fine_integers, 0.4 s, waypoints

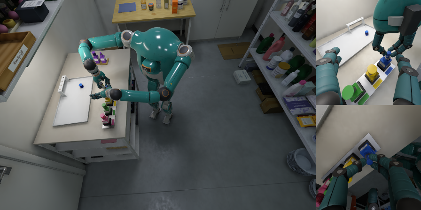R 406 -262 994, -9 4 -100, -99 14 9, 6, tips 0 -12 145, 12 10 146, -12 12 147. L 483 -227 1044, -15 -86 -50, -97 23 -10, 126, tips 0 75 145, 12 -74 147, -12 -74 147. Base. Camera 853 464 1874, -45 -27 -85, -44 89 -5
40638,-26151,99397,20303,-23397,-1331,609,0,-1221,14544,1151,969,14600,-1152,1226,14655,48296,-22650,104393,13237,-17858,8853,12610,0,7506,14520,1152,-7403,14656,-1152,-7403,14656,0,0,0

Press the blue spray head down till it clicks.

40622,-26191,99243,20306,-23401,-1325,0,0,-965,14456,1152,833,14596,-1152,965,14561,48226,-23411,103907,13235,-17859,8854,12610,0,7507,14516,1151,-7403,14656,-1152,-7403,14656,-4,-3,0
